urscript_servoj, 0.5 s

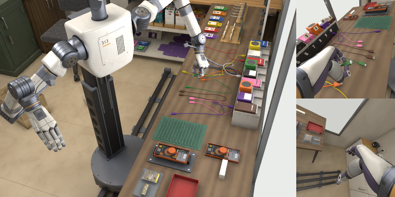R joints -14 59 57 126 75 -102 9, 360 -479 372, 0 0 -100, 100 0 0, 96, tips 15 -12 123, 21 106 124, 4 106 125, -13 107 122, -28 104 102. L joints 65 106 -123 102 -4 26 86, 249 483 64, -8 -33 -94, -97 23 0, 4, tips 18 -33 106, 18 -60 108, 6 -45 65, -10 -42 58, -21 -42 52. Torso joints 790. Base. Camera 1218 -695 1237, -58 47 -66, 67 74 -6
servoj([-0.2505, 1.0261, 0.9863, 2.1997, 1.3100, -1.7734, 0.1580]) # right
rq_move(0) # right
set_thumb([0.015, -0.012, 0.123]) # right
set_index([0.021, 0.106, 0.124]) # right
set_middle([0.004, 0.106, 0.125]) # right
set_ring([-0.013, 0.107, 0.122]) # right
set_little([-0.028, 0.104, 0.102]) # right
servoj([1.1372, 1.8459, -2.1482, 1.7743, -0.0769, 0.4483, 1.5060]) # left
rq_move(243) # left
set_thumb([0.018, -0.033, 0.106]) # left
set_index([0.018, -0.060, 0.108]) # left
set_middle([0.006, -0.045, 0.065]) # left
set_ring([-0.010, -0.042, 0.058]) # left
set_little([-0.021, -0.042, 0.052]) # left
set_torso([0.790])
set_base([0.000, 0.000, 0.0000])

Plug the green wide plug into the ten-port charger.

servoj([-0.2503, 1.0277, 0.9849, 2.1995, 1.3100, -1.7730, 0.1590]) # right
servoj([1.6943, 2.0553, -2.4899, 1.9951, 0.2677, -0.2620, 1.5747]) # left
rq_move(255) # left
set_thumb([0.018, -0.038, 0.103]) # left
set_index([0.019, -0.053, 0.104]) # left
set_middle([0.006, -0.045, 0.063]) # left
set_ring([-0.010, -0.043, 0.056]) # left
set_little([-0.021, -0.042, 0.051]) # left
set_base([0.000, 0.000, -0.0001])
